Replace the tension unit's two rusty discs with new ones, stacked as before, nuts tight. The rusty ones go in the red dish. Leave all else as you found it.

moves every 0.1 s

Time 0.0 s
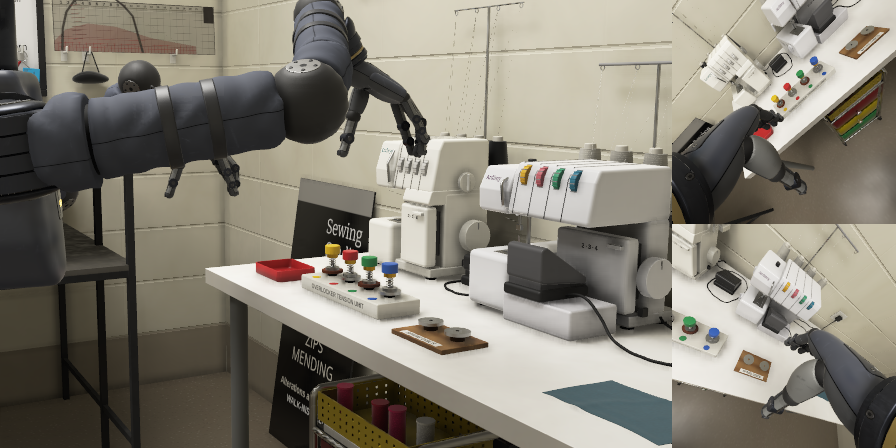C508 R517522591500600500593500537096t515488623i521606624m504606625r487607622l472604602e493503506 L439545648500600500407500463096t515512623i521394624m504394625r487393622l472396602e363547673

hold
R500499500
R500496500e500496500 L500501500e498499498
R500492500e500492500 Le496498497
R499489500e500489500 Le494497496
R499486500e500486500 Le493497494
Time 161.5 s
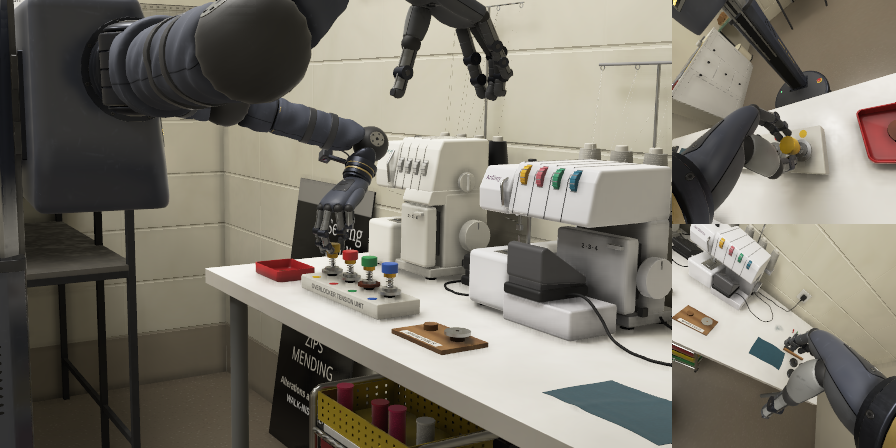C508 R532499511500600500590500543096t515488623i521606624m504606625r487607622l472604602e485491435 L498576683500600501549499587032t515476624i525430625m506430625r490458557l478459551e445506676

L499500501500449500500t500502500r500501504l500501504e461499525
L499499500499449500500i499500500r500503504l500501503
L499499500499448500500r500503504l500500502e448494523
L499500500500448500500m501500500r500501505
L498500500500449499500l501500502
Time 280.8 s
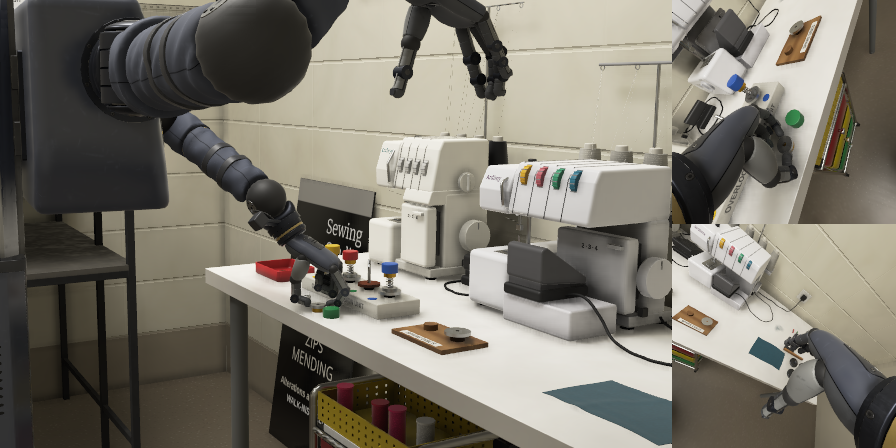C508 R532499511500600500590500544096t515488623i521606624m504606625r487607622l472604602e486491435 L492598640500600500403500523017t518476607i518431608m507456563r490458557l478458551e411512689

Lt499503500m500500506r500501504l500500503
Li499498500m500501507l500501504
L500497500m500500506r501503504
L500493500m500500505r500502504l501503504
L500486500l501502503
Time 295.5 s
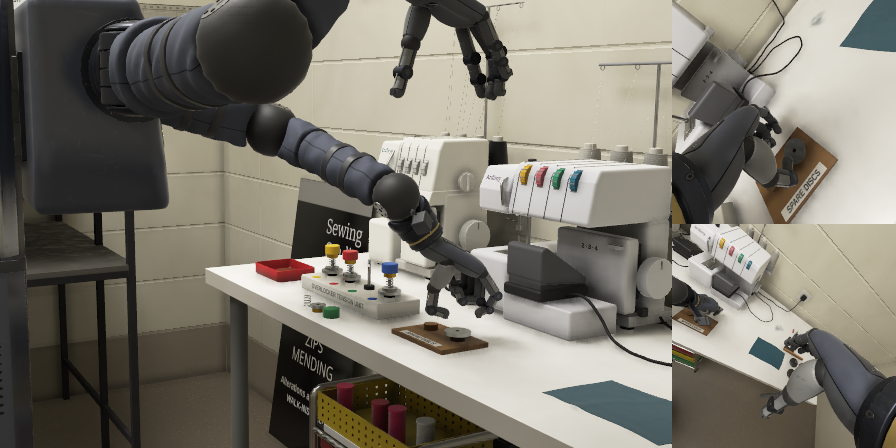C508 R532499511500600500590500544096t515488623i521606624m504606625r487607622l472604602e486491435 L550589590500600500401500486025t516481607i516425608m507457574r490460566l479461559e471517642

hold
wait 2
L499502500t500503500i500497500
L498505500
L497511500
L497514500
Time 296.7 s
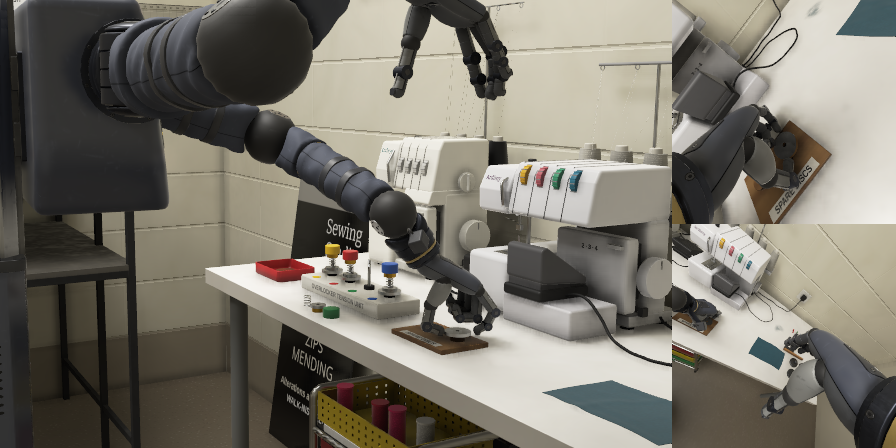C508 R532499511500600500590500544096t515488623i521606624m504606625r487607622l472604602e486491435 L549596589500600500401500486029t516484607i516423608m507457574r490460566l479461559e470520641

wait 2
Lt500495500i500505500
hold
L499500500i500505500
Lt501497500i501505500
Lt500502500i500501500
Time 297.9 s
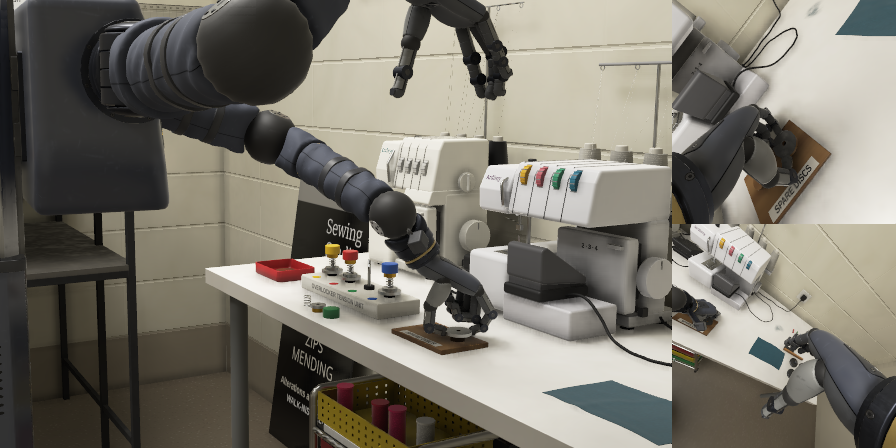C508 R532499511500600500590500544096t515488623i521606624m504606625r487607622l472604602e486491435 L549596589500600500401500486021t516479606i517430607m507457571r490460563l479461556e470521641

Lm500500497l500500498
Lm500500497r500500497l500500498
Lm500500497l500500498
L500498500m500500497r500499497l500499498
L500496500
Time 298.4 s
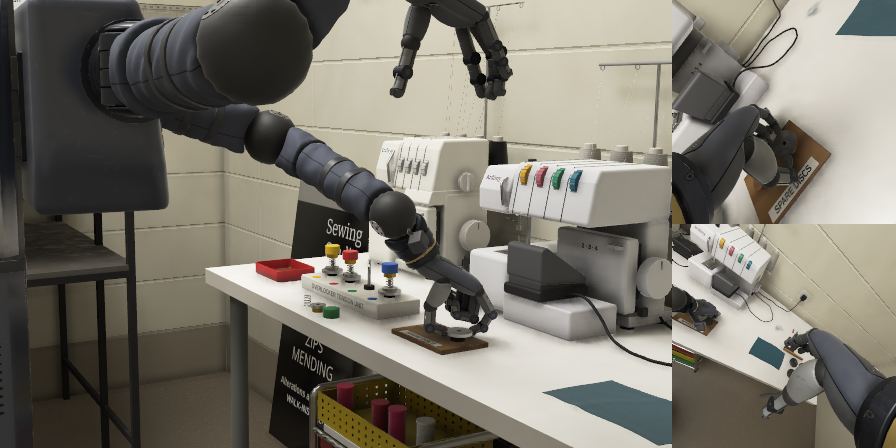C508 R532499511500600500590500544096t515488623i521606624m504606625r487607622l472604602e486491435 L549596589500600500401500486020t517478606i517430607m507457566r490460559l479461553e470521641

L500491500m500499498r500499498l500499499
L500485500
L499477501
L499468503m500499499r500499499l500499499
L496462509e499476516
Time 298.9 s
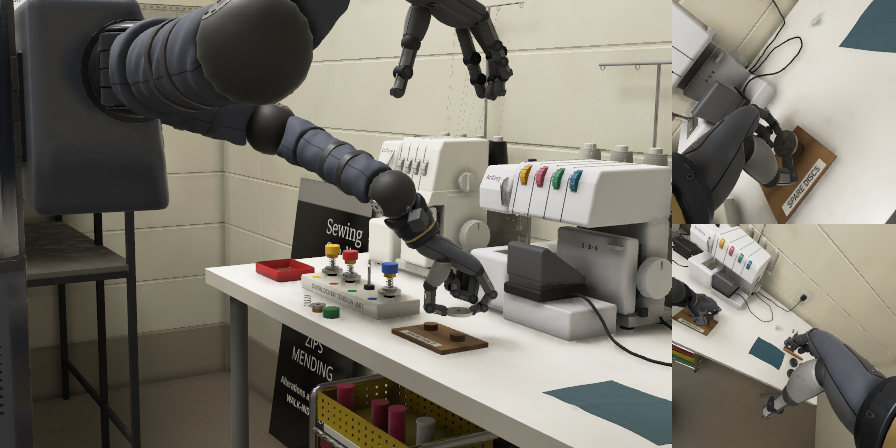C508 R532499511500600500590500544096t515488623i521606624m504606625r487607622l472604602e486491435 L548586590500600500401500486021t517478606i517430607m507456564r490459557l478459552e470516644

L491460517e494473524
L485466527r499498499e487476532
L480478538
L477490546
L476497549
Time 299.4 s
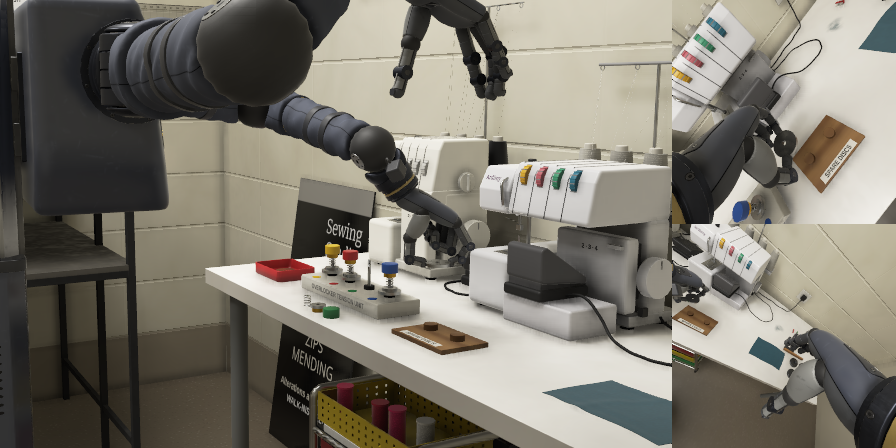C508 R532499511500600500590500544096t515488623i521606624m504606625r487607622l472604602e486492435 L541571603501600500401501486021t517478606i517430607m507455563r490457556l478458551e461505662

L475500550e465493538
L474500549
L474500549
L475500549
L476500549e460492525
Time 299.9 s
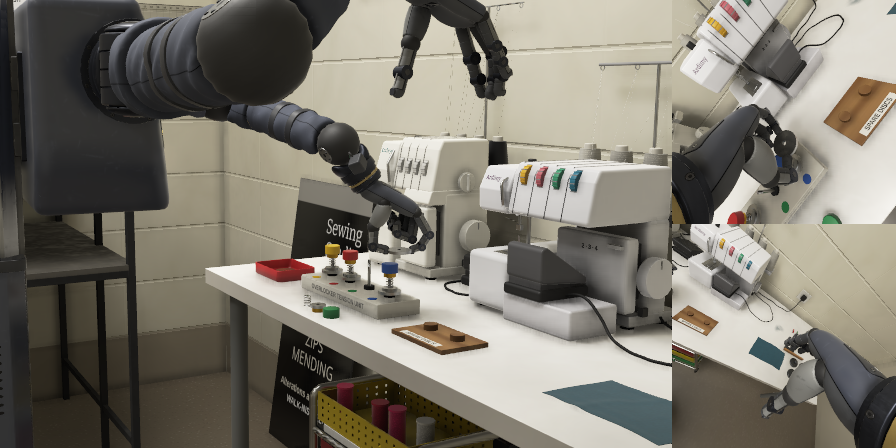C508 R532499511500600500590500544096t515488623i521606624m504606625r487607622l472604602e486491435 L526571633500600500401500486021t517478606i517430607m507455563r490457556l478458551e440503680

L476500546e461492521
L479502541e464495517
L482507533e473498511
L488511523
L494514512
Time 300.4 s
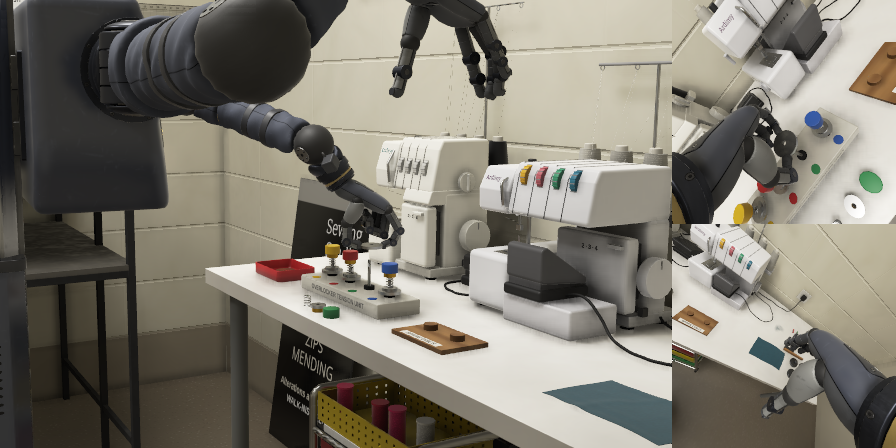C508 R532499511500600500590500544096t515488623i521606624m504606625r487607622l472604602e486491435 L515574652500600500401500486021t517478606i517430607m507455563r490457556l478458551e424501688

L498513505
L500507501
L500503500
hold
hold
hold
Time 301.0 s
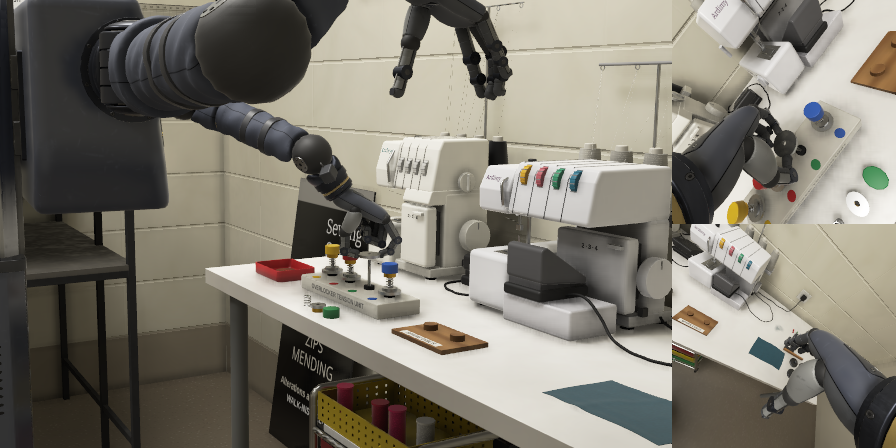C508 R532499511500600500590500544096t515488623i521606624m504606625r487607622l472604602e486491435 L515578654500600500401500486021t517478606i517430607m507455563r490457556l478458551e423503688

L500500500500501500500
hold
hold
L500501501
L501502502
L501503502
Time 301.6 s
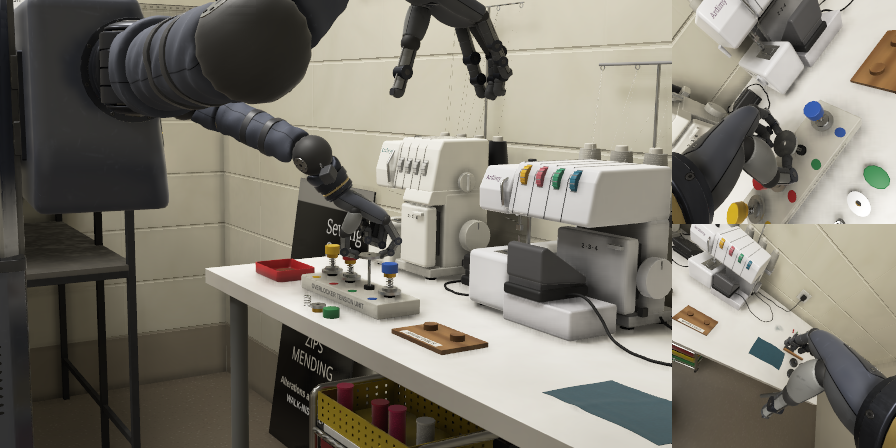C508 R532499511500600500590500544096t515488623i521606624m504606625r487607622l472604602e486491435 L515578654500600500401500487021t517478606i517430607m507455563r490457556l478458551e423503688

L500504500
L500504500
L500503500
L500502500
L500502500
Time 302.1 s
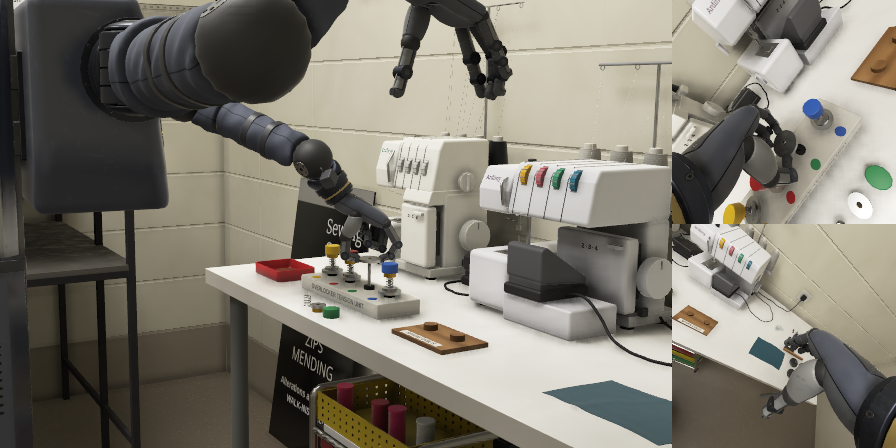C508 R532499511500600500590500544096t515488623i521606624m504606625r487607622l472604602e486491435 L515580654500600500401500487021t517478606i517430607m507455563r490457556l478458551e423504687

hold
hold
hold
L500501499
L500502499
hold
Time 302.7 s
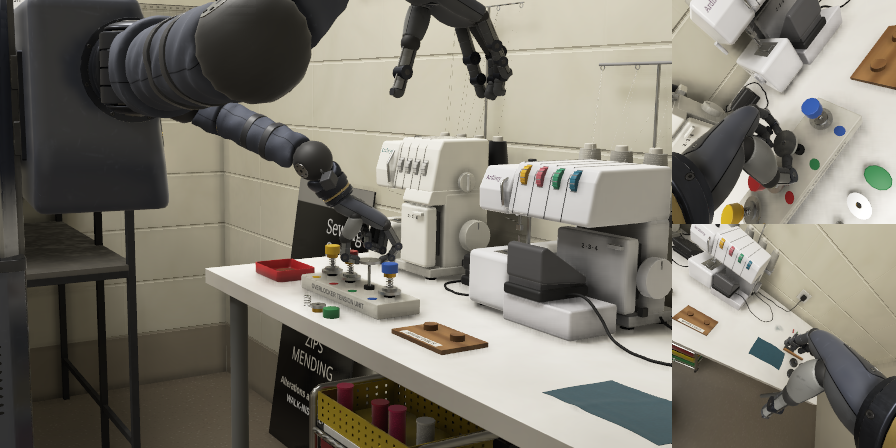C508 R532499511500600500590500544096t515488623i521606624m504606625r487607622l472604602e486491435 L515581654500600500401500487021t517478606i517430607m507455563r490457556l478458551e424504687

L500500500
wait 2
Lt500496499i501505499
Lt500500499i500501500
L500502500t500501500i500499500
L500506500
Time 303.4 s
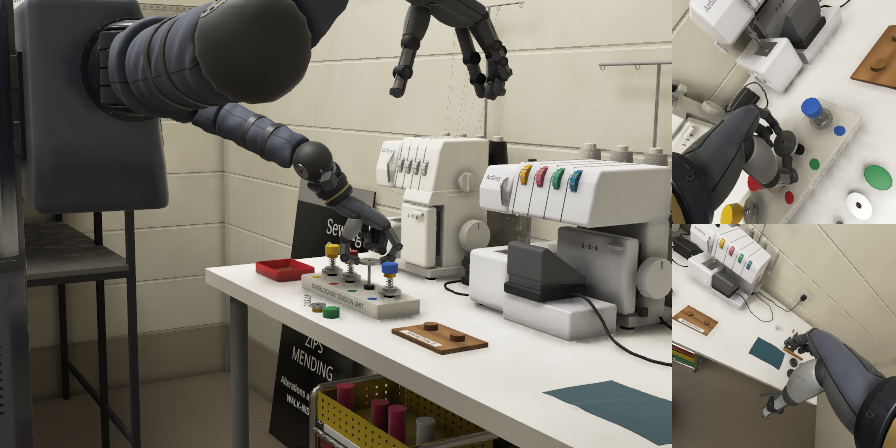C508 R532499511500600500590500544096t515488623i521606624m504606625r487607622l472604602e486491435 L515581654500600500401500487022t517478606i517429608m507455563r490457556l478458551e424505687

L500512500
L500517500
L500519500
L500517500m500500501r500501501l500500501
L500513500m500501502r500501502
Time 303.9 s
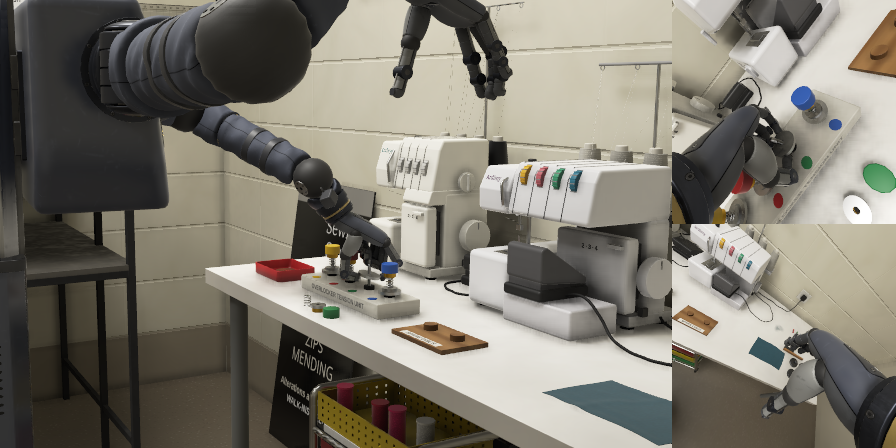C508 R532499511500600500590500544096t515488623i521606624m504606625r487607622l472604602e486491435 L515588654500600500401500487023t517479607i517428607m507455563r490457556l478458551e425509686

L500507500
L500503500l500501501
hold
hold
Ll501500500
hold
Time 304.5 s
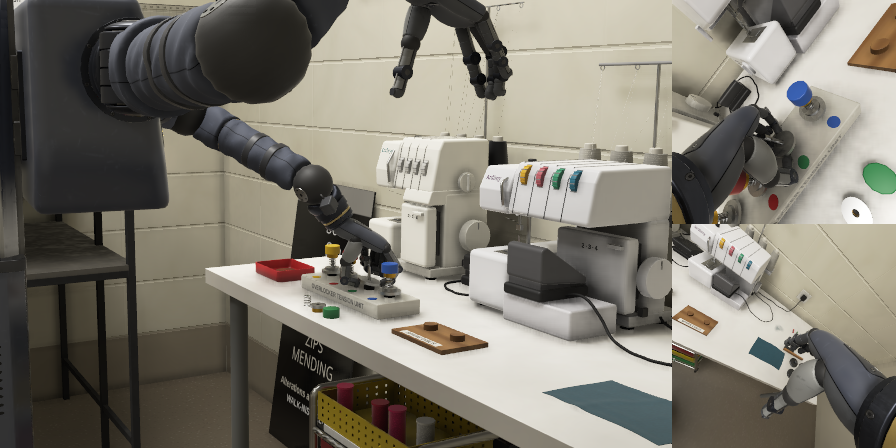C508 R532499511500600500590500544096t515488623i521606624m504606625r487607622l472604602e486491435 L515591654500600500401500487022t517479607i517428607m507456565r490458558l478459552e425511686

Lt499504500i499495500m500500503r500500502l501500502
Lm500500506r500500503l500500503
Lm500500506r500500504l500501503
Lm500500505r500502506l500500503
L499498500i500499500m500500503r500502504
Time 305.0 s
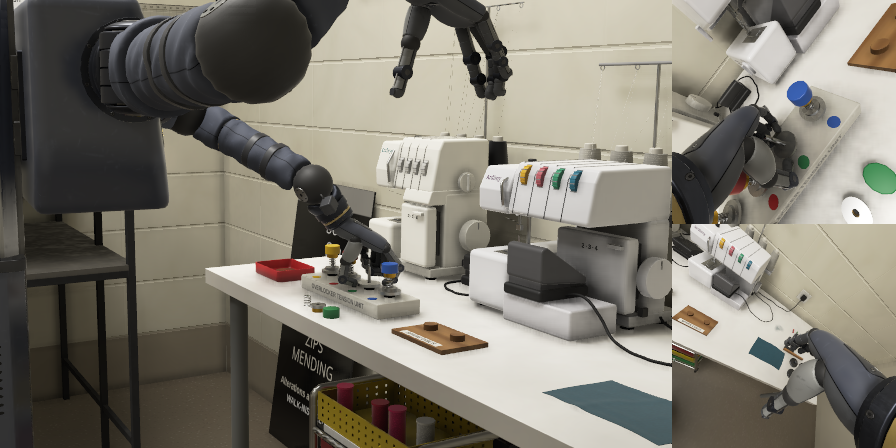C508 R532499511500600500590500544096t515488623i521606624m504606625r487607622l472604602e486491435 L515591654500600500401500487028t516483607i516423607m507456572r490459564l478460556e425510686

L499495500m500500502r500501503l501500502
L500488500
L500481500m500500501r500500501e499486503
L500474500l500501501
L500470500
